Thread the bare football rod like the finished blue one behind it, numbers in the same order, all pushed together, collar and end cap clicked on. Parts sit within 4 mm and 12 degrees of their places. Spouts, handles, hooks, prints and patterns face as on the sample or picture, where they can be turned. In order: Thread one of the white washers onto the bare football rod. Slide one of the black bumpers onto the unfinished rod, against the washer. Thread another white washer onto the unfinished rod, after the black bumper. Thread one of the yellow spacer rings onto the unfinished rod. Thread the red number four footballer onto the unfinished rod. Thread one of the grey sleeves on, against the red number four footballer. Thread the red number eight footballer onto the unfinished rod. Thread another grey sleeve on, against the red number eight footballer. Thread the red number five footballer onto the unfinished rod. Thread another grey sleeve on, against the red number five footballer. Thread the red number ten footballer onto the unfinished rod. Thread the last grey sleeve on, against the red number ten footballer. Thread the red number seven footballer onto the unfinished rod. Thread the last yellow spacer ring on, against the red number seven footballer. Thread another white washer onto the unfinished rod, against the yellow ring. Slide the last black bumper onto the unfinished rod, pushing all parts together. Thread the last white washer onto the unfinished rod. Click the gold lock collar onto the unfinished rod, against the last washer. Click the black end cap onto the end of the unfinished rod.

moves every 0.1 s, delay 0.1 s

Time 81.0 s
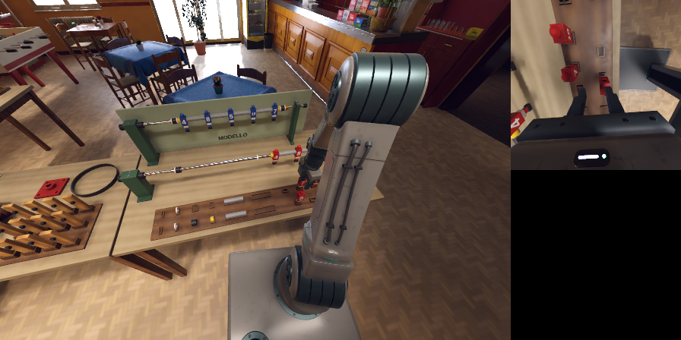C549 R554655362500600501522501402036e540526311

R496504490
hold
hold
hold
R501510500
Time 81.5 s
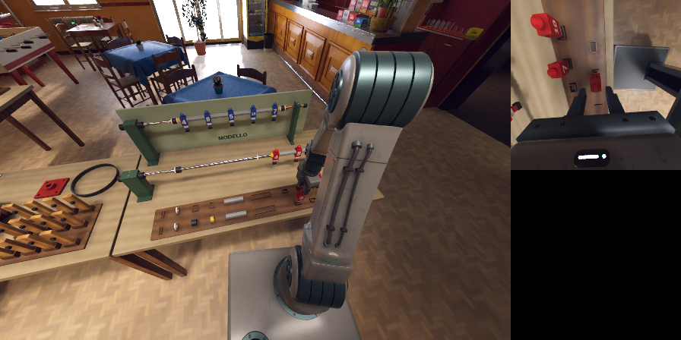C549 R553656359500600500522500402036e540525310

R501521500
R501528500e509513523
R500529500
R500523500
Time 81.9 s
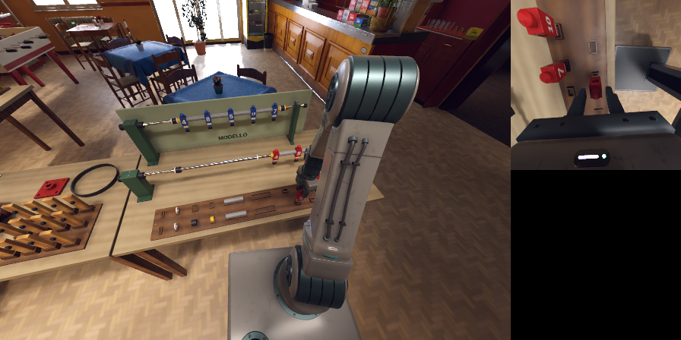C549 R553665359500600500522500402036e543531319

R500516500
R500508500
hold
hold
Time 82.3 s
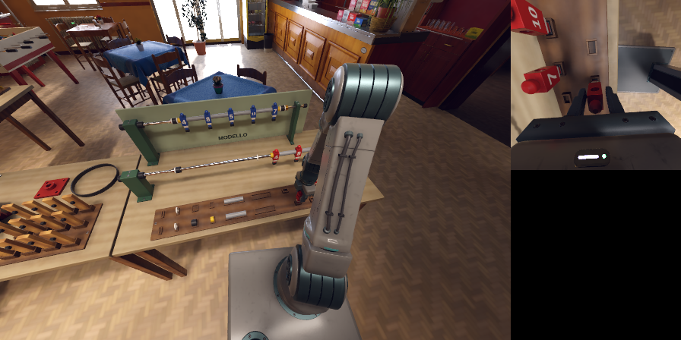C549 R553671359500600500522500402036e544533323

hold
R500500500500500500464
hold
hold
hold
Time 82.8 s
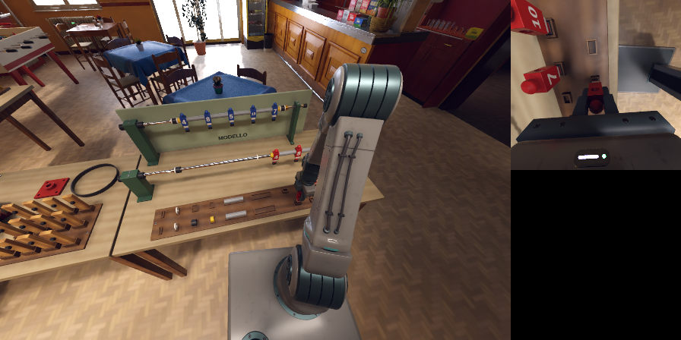C549 R553671359500600500522500402024e544533323

R500494500
R500483500
R502469502
R507456506
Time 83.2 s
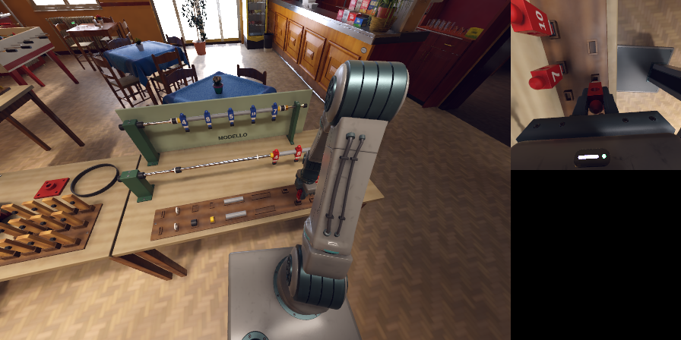C549 R553664359500600500522501402024e542529317

R514452512
R523455519
R530462526
R533469532
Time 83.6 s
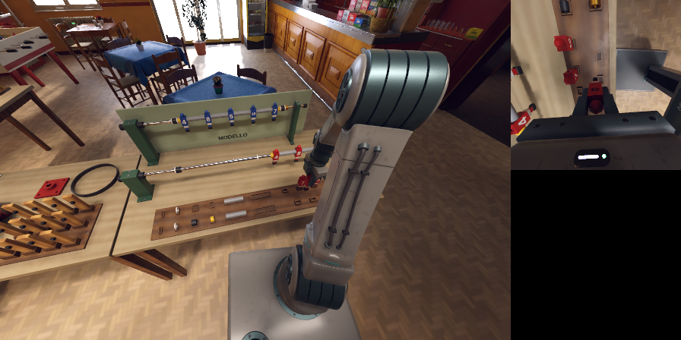C549 R562644367500600500522500402024e543525307

R535476536
R536484539
R535493542
R534501544
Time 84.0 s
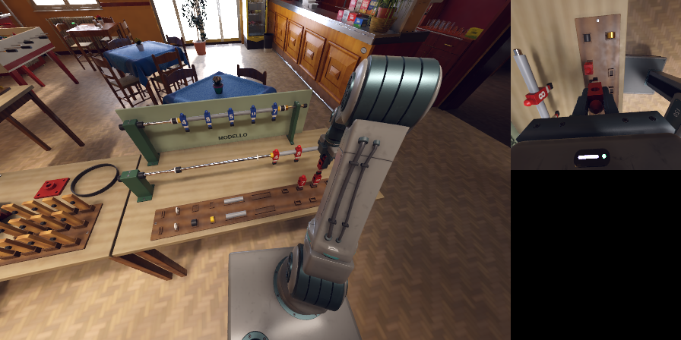C549 R578637384500600500522500402024e548530317

R532509545
R530515544
R526520545
R521525546
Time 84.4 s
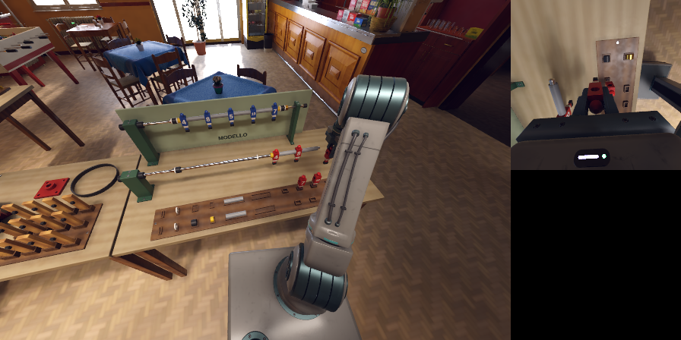C549 R591642403500600500522500402024e556544333

R513528546
R504529545
R498525539
R495518529
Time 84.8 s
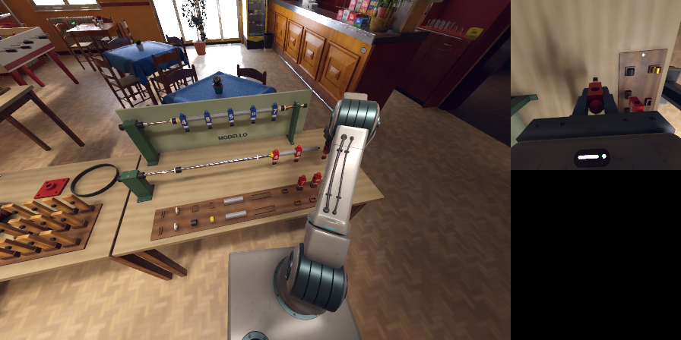C549 R594654422500600500522500402024e561563347

R495510517
R497504507
hold
hold
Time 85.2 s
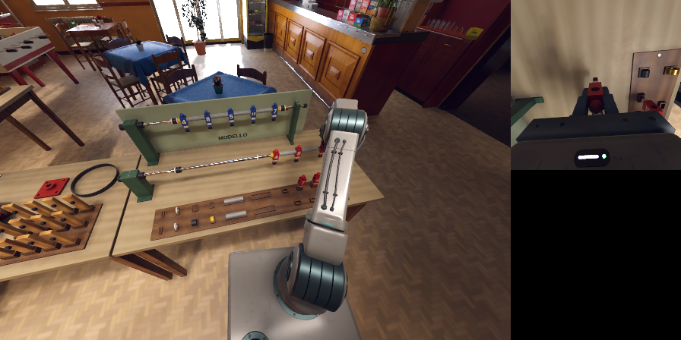C549 R593657426500600500522500402024e560568350

R494499499
R488499497
R482499496
R478500495
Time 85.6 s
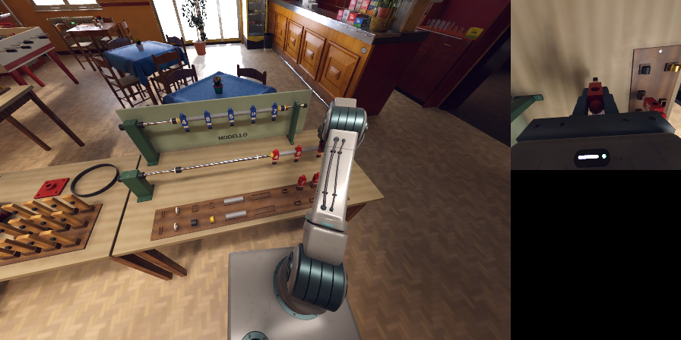C549 R588656425500600500522500402024e558565350

R477500495e491488495
R478500495
R487499497
hold
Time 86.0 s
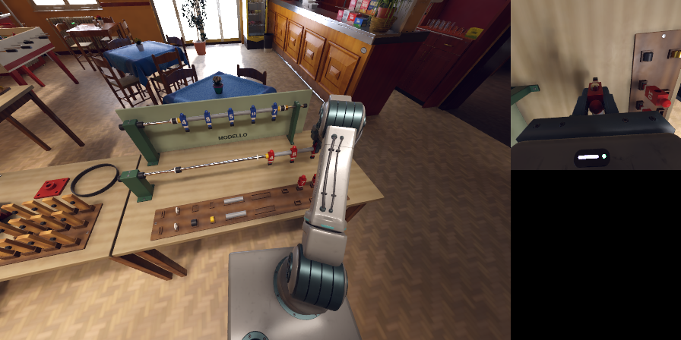C549 R580657424500600500522500402024e554561348

hold
R501500500
R500500500500500500511
hold
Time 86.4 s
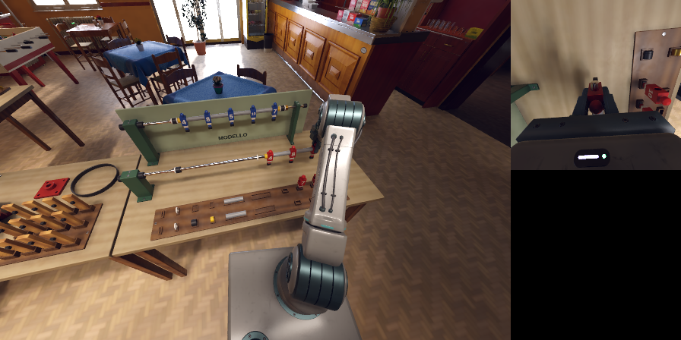C549 R580657424500600500522500402034e554561348

hold
hold
R500498500
R498490499
R493480498
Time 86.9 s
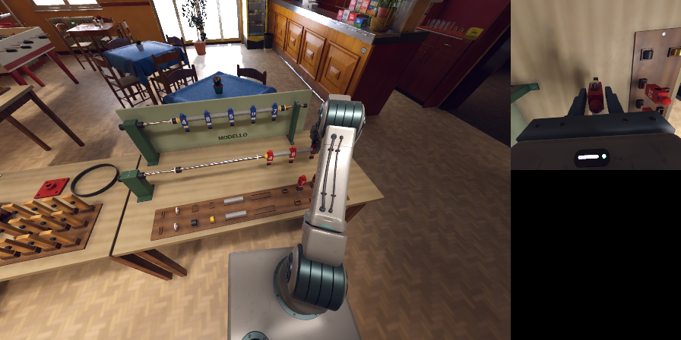C549 R580656424500600500522500402035e554560347

R477474495
R462473492
R454474487
R454475483
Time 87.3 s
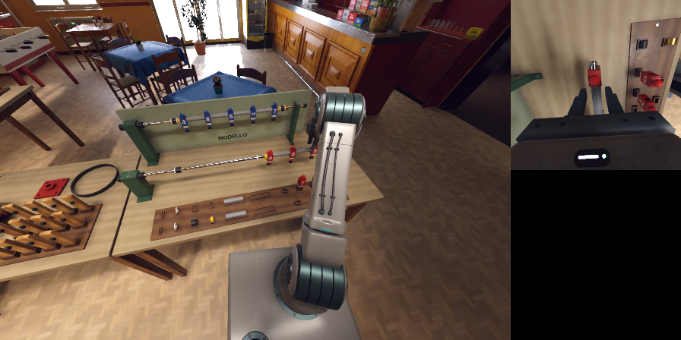C549 R568645421500600501522501402035e546550341

R455478479
R456483474
R456493471
R456503470
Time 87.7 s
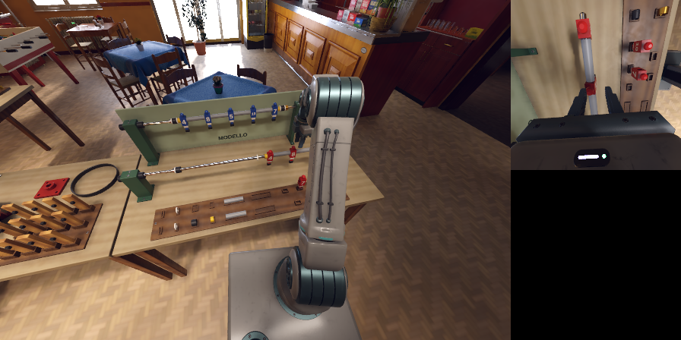C549 R548636411500600501522501402035e536539331

R456512471
R456517472
R457520473
R457521474
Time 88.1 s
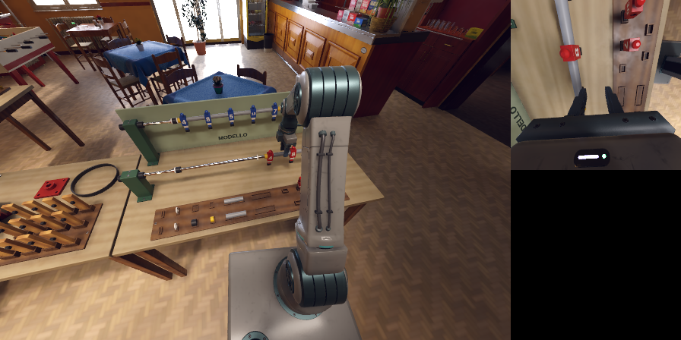C549 R529642398500600500522501402035e528534325

R458523473
R459524473500500500500
R459524473
R459524473
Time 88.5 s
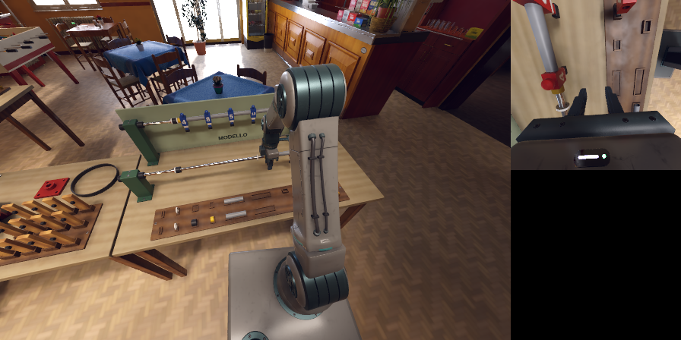C549 R511652387500600501522501402035e519534323

R459525473
R460525473
R460525473e478508501
R460525473e476509501
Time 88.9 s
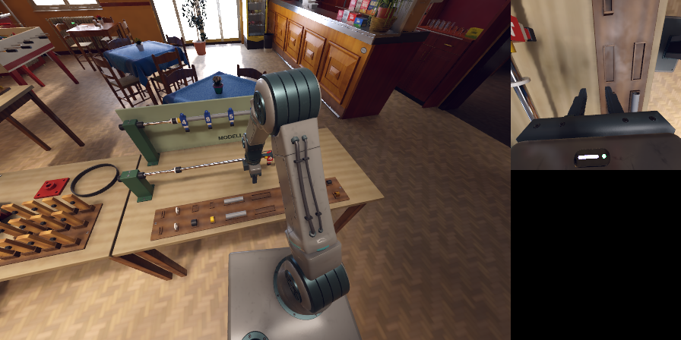C549 R493663375500600500522500402035e509537323

R461523475e473510500
R462522476e473511499
R470517481e478509499
R481511488e485506499
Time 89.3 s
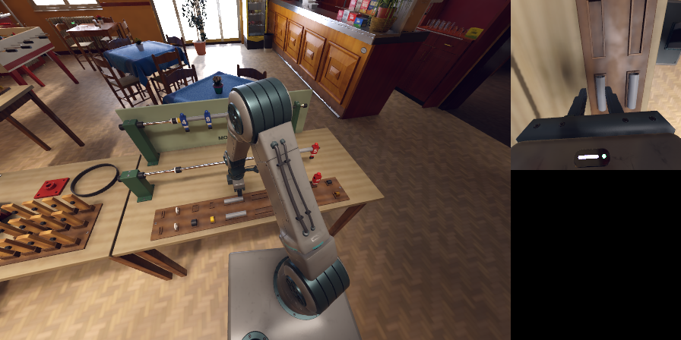C549 R476674364500600500522500402035e498541322

R491505495e493503499
Re499501500
hold
hold
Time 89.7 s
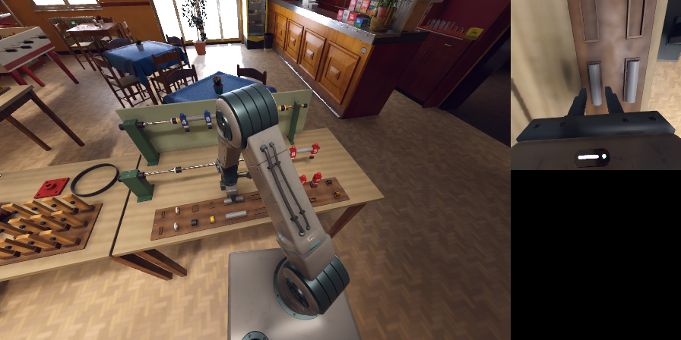C549 R472676361500600500522500402035e496542322

hold
R500507500500500500494
R500514500
R499517500
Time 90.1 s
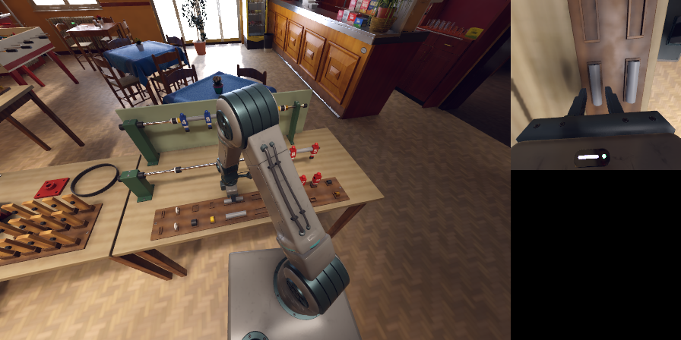C549 R472678362500600500522500402029e495544324

R500515500
R500511499
R500507500
R500503500
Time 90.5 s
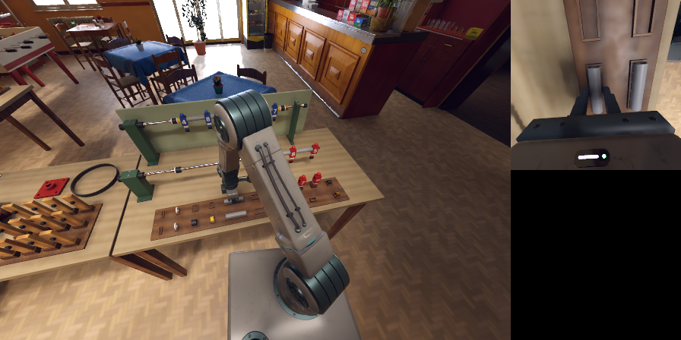C549 R472684361500600500522500402029e493547326

hold
hold
hold
R500500500500500500472
hold
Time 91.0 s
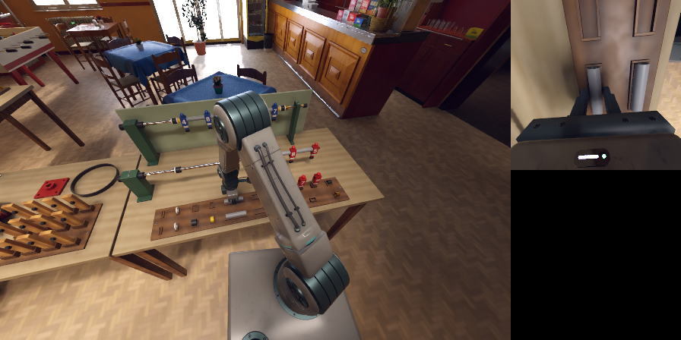C549 R472684361500600500522500402028e493547327

hold
hold
R501498500
R501489500
R503479501
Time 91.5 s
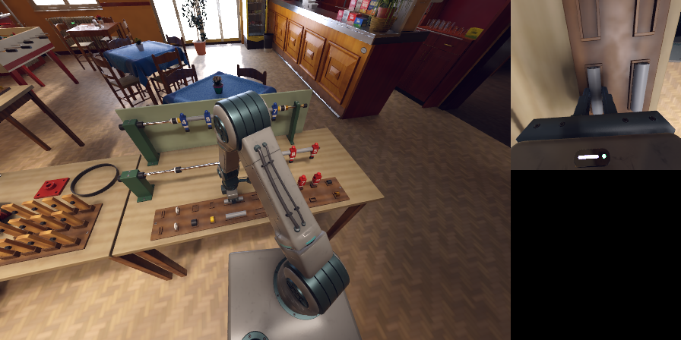C549 R472683361500600500522500402020e494546326

R516471506
R530469512
R541474516
R546482518
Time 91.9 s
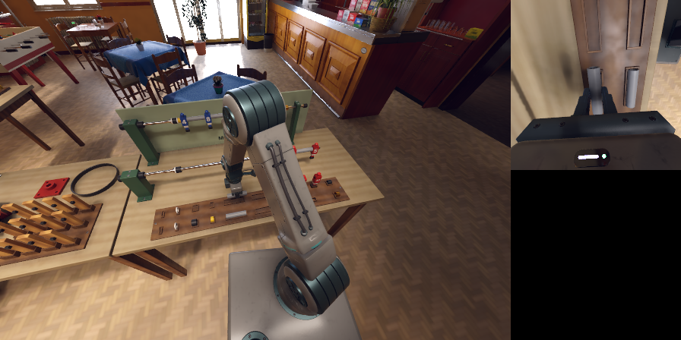C549 R481671365499600501522501402020e504538322

R548487520
R549490520
R549492520
R549494520e530499508
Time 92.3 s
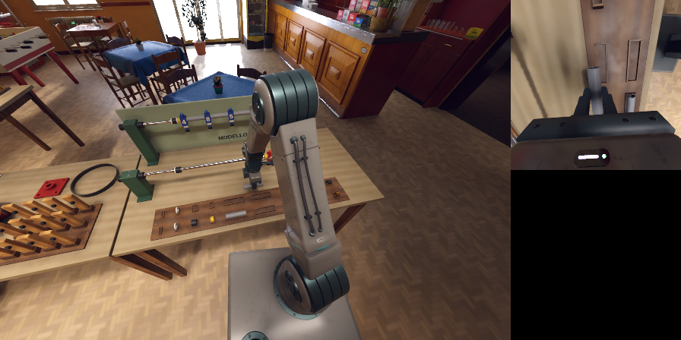C549 R502666374499600500522500402020e517536324

R549495521
R549496520
R549497519
R550497518
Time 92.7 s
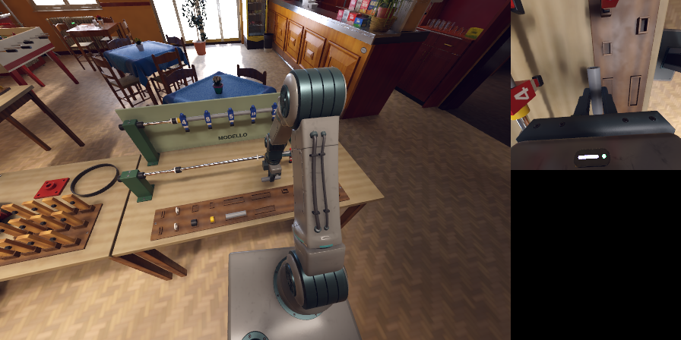C549 R524664383500600500522500402020e529537328

R551496518
R551495517
R550496517
R550496517
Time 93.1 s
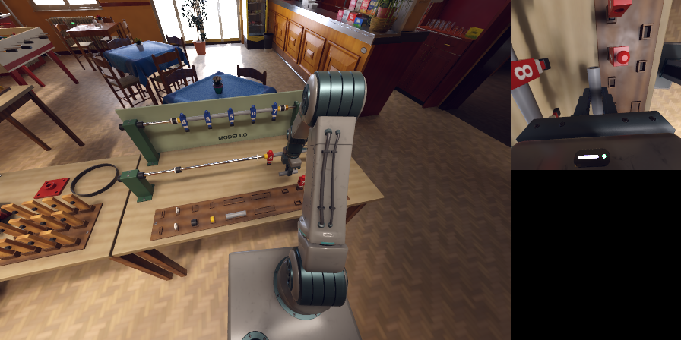C549 R546662390500600500522500402020e540539331

R551495517
R551495517
R550495518
R550495519
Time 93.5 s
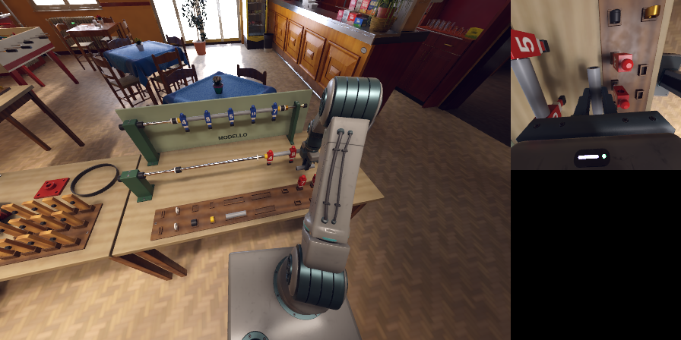C549 R569660398500600500522500402020e551544335

R549495520e528517508
R548494522
R546494526
R541493531
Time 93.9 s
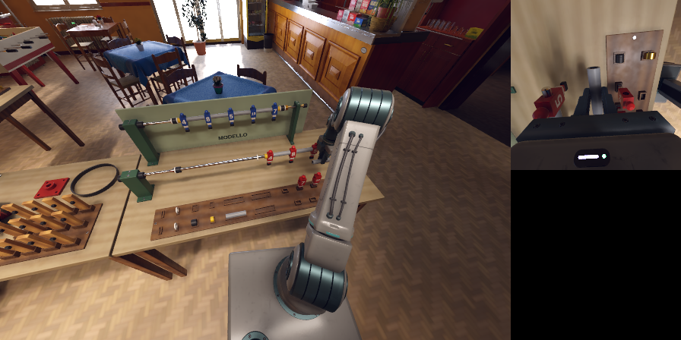C549 R590657407500600500522500402020e562553340

R530493538
R517493542
R506495536
R499496525
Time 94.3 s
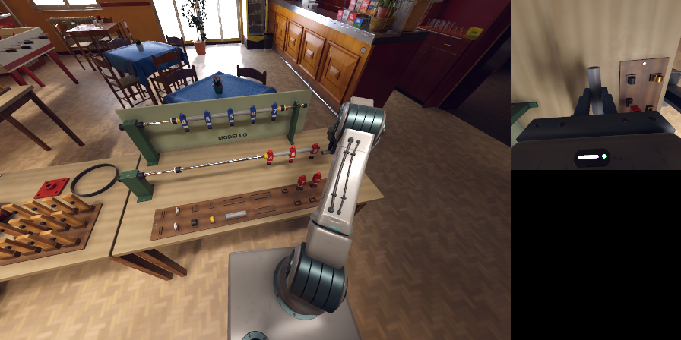C549 R601654423500600500522500402020e567569348

R498497512
hold
hold
hold
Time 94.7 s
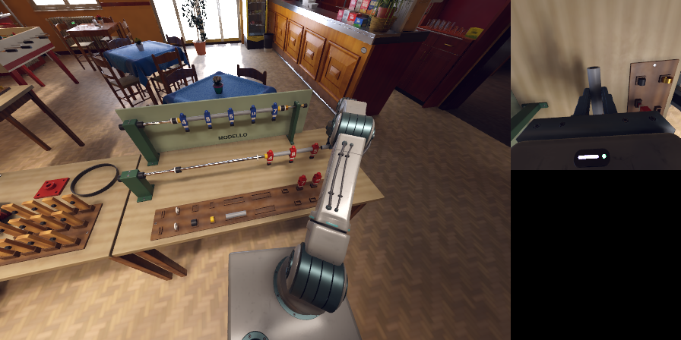C549 R601653428500600501522501402020e566571350

R494499500
R488499498
R482500496
R477500495
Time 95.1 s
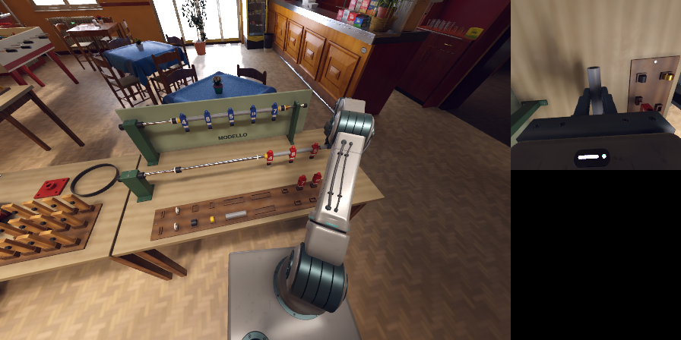C549 R596653427500600501522501402020e564568349

R471499494
R466500492
R464500492
R465500492500500501500
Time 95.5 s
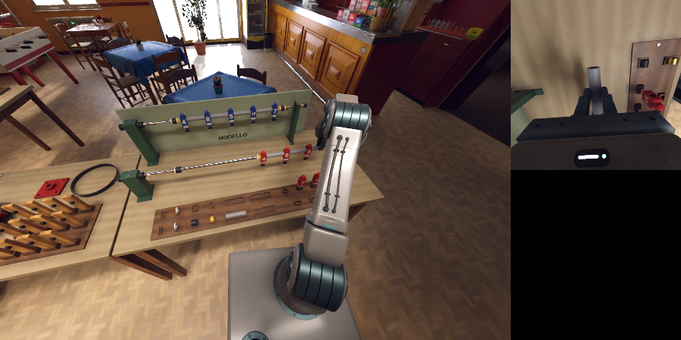C549 R582653424500600501522501402020e556560347

R469499494
R476499495
R487500497
hold
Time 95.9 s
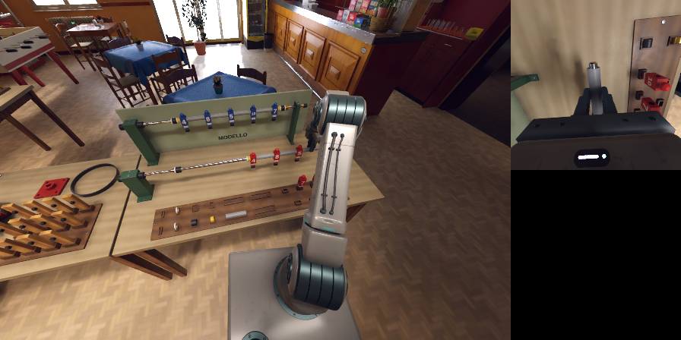C549 R572653422500600501522501402020e551556345

hold
hold
R500500500500500500516
hold
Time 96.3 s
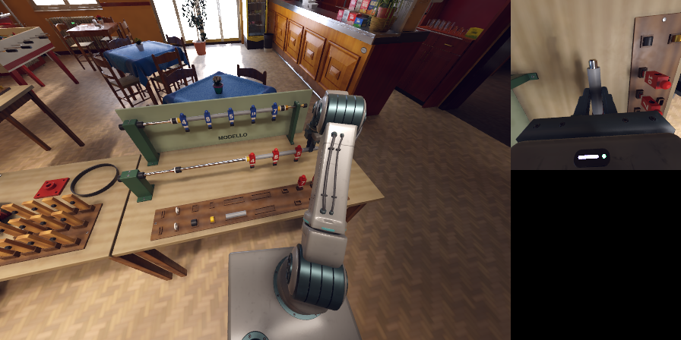C549 R572653422499600501522501402026e551556345

hold
hold
R500495499
R500487499
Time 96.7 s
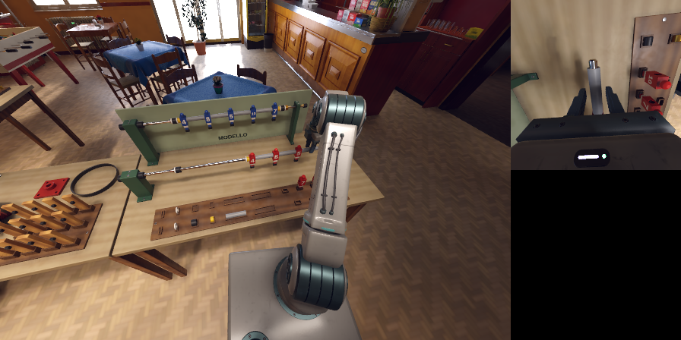C549 R572653422499600501522501402036e551556345

R501479493
R503474481
R505479467
R507492458
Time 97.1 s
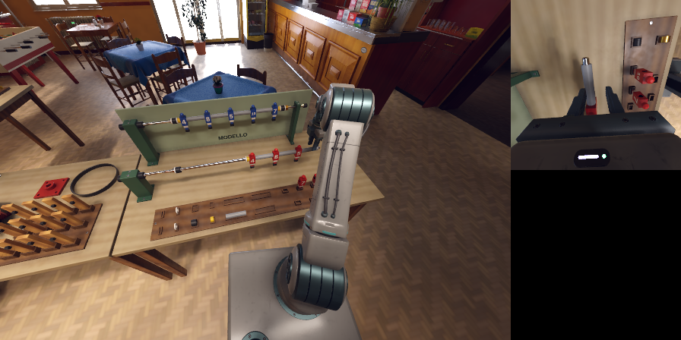C549 R573643414499600501522501402036e551547337

R507507456
R507516457
R507520459
R506521462
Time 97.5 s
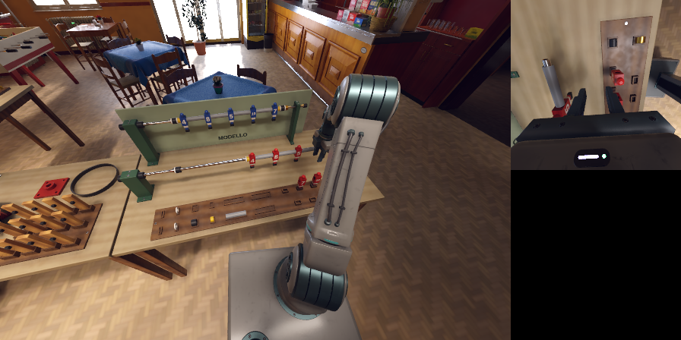C549 R576649395499600501522501402036e552539328

R505519469
R504514478
R502508487e505498496
hold
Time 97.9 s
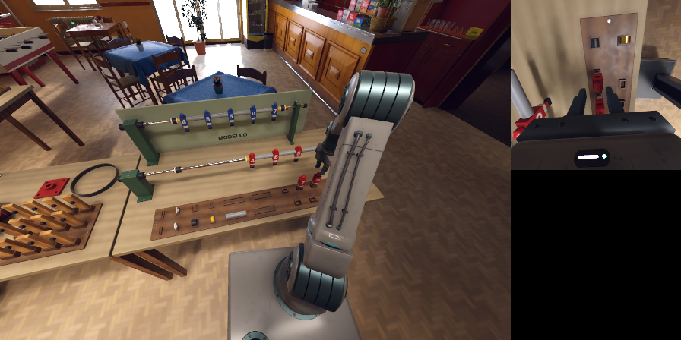C549 R578655385499600501522501402036e553537325

hold
hold
hold
R501510500
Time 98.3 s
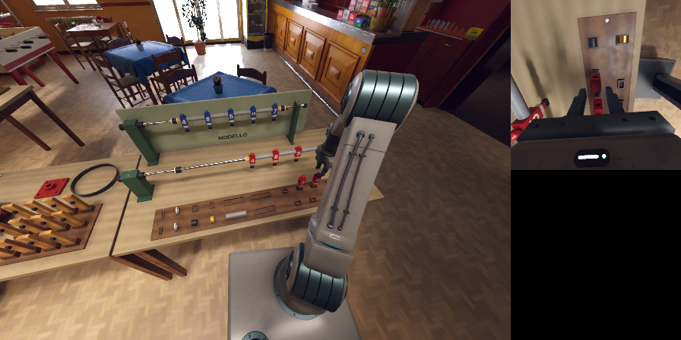C549 R578655385499600501522501402036e554537325

R501522500
R500529500
R500529500
R500523500
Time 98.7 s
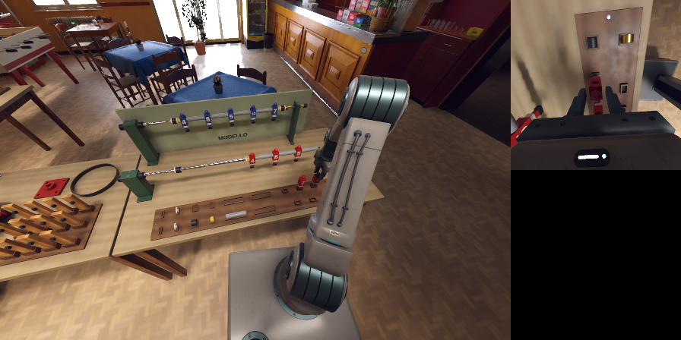C549 R578667385499600501522501402036e556542331

R500516500
R500508500
hold
hold
